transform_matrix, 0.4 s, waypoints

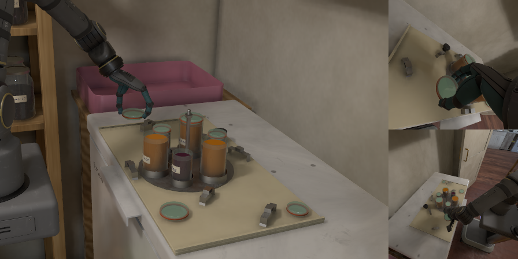R 418 227 100, 0 0 -100, 83 -55 0, 53, tips 13 6 104, 18 72 105, 3 71 105. Base. Camera 71 -927 562, 38 84 -39, 92 -39 5
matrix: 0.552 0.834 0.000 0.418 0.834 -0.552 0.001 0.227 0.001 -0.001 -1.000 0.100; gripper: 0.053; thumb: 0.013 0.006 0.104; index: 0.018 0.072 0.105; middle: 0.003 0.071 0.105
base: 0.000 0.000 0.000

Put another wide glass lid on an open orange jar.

matrix: 0.518 0.855 0.000 0.421 0.855 -0.518 -0.005 0.086 -0.005 0.002 -1.000 0.158; gripper: 0.038; thumb: 0.014 0.024 0.102; index: 0.017 0.060 0.104; middle: 0.004 0.065 0.104
